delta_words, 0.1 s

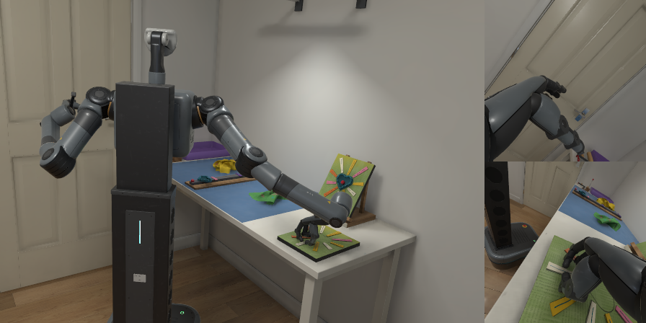R 285 668 1344, -15 98 -10, -47 1 89, 0, tips 17 36 107, 25 59 109, 6 45 67, -13 42 59. L -728 302 1856, 42 12 90, 89 11 -44, 96, tips 17 13 122, 29 -106 123, 6 -107 125, -18 -107 121. Camera 683, 2 27 96, 100 -8 0

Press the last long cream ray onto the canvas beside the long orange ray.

R left 1 down 4 tipaway 0 open 1t500499500i500501500m500500499r500500500 L right 1 tipaway 0
